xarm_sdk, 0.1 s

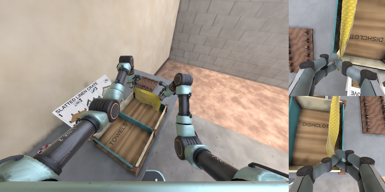R 593 -119 213, 32 34 -89, 90 -42 16, 0, tips 0 -5 142, 12 5 144, -12 4 143. L 704 75 213, 16 -13 -98, -87 44 -20, 0, tips 0 6 143, 12 -6 145, -12 -7 145. Base. Head 0 48. Camera 131 0 732, 67 0 -74, 0 -100 0
right.set_servo_cartesian([593.3, -118.5, 212.7, 169.8, -25.9, 69.6])
right.set_gripper_position(0)
right.move_thumb(0.0, -5.0, 141.7)
right.move_index(11.5, 5.2, 144.0)
right.move_middle(-11.5, 3.8, 143.5)
left.set_servo_cartesian([703.5, 75.1, 213.5, -168.3, -2.2, -117.2])
left.set_gripper_position(0)
left.move_thumb(0.0, 5.8, 142.8)
left.move_index(11.5, -5.6, 144.6)
left.move_middle(-11.5, -6.9, 144.7)
base.move(0.0, 0.0, 0.0)
head.move(0.0, 48.0)

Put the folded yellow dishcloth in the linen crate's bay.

right.set_servo_cartesian([589.4, -115.7, 195.7, 174.1, -24.8, 65.2])
right.move_thumb(0.0, 14.9, 128.6)
right.move_index(11.5, -10.6, 135.0)
right.move_middle(-11.5, -11.5, 135.1)
left.set_servo_cartesian([699.2, 78.3, 195.6, -169.4, -1.7, -118.7])
left.move_thumb(0.0, -16.1, 128.9)
left.move_index(11.5, 12.2, 134.7)
left.move_middle(-11.5, 12.0, 134.8)
base.move(-0.1, 0.0, 0.0)
